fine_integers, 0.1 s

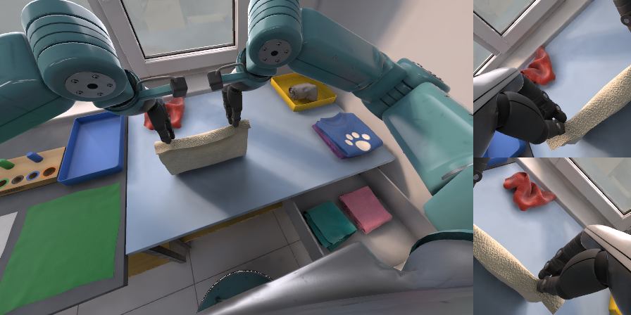R 506 -130 914, -14 5 -99, 99 5 -14, 0, tips 16 39 125, 21 53 126, 4 51 125. L 506 31 914, -15 -5 -99, -99 6 14, 0, tips 13 -41 124, 22 -52 126, 5 -48 124. Base. Head -20 54. Camera 203 -25 1204, 55 -20 -81, -34 -94 0
50618,-12984,91378,-20713,-21747,1006,0,1569,3937,12538,2136,5252,12614,429,5130,12485,50622,3104,91439,20650,-21773,-992,0,1333,-4098,12411,2236,-5181,12613,451,-4785,12427,0,0,0,-3507,9508

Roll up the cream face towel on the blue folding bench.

47672,-12926,93865,-21074,-22165,231,0,1645,5571,11953,2017,4205,12215,398,4757,12309,47656,3063,93925,21040,-22231,-113,0,1663,-5407,11944,2015,-3964,12131,397,-4559,12310,2,-4,0,-3502,9505
